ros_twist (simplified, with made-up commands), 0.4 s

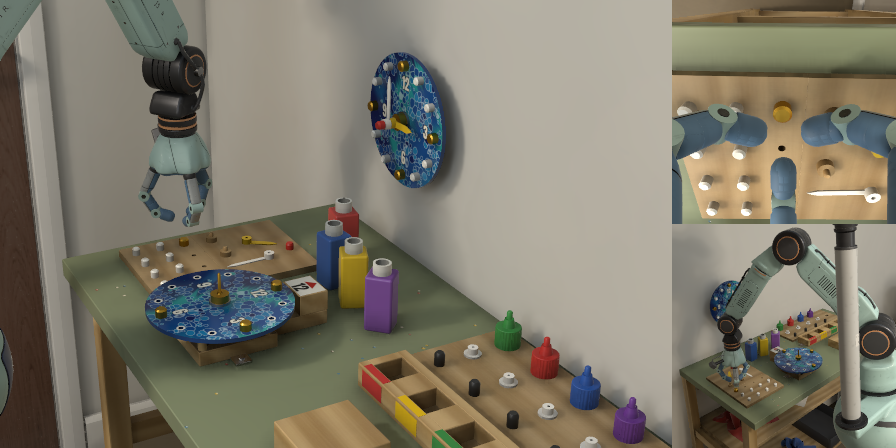R 411 235 55, 0 0 -100, 87 -49 0, 26, tips 0 -21 133, 18 10 133, -19 10 133. Base. Camera -145 -1325 779, 43 81 -41, 88 -47 1

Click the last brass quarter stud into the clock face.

twist: {linear: {x: 0.000, y: 0.000, z: -0.017}, angular: {x: 0.00, y: 0.00, z: 0.00}}
gripper: {position: 0.027}
thumb: {thumb_x: 0.000, thumb_y: 0.000, thumb_z: 0.000}
index: {index_x: 0.000, index_y: 0.000, index_z: 0.000}
middle: {middle_x: 0.000, middle_y: 0.000, middle_z: 0.000}
cmd_vel: {linear: {x: 0.000, y: 0.000}, angular: {z: 0.000}}
